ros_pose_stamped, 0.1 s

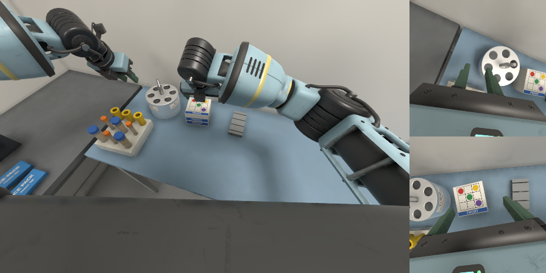R 586 16 150, 48 -6 -88, -11 -99 0, 110. L 647 300 182, 49 -5 -87, -10 -100 0, 35. Base. Head 1 57. Camera 185 2 496, 55 1 -84, 3 -100 0
right_pose: {position: {x: 0.5856, y: 0.0163, z: 0.1501}, orientation: {x: 0.967, y: -0.055, z: 0.248, w: 0.015}}
right_gripper: {position: 0.1100}
left_pose: {position: {x: 0.6470, y: 0.3004, z: 0.1815}, orientation: {x: 0.966, y: -0.048, z: 0.255, w: 0.014}}
left_gripper: {position: 0.0349}
base: {forward: 0.0000, left: 0.0000, turn_left: 0.000}
head: {pan: 0.026, tilt: 0.991}

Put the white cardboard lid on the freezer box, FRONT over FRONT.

finished: true
